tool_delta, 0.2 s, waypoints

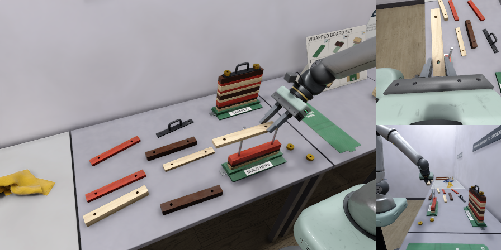R 250 529 574, -66 71 -27, -38 0 93, 29. Camera 777, 0 68 74, 100 1 0

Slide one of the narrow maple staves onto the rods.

R477519456501500499471
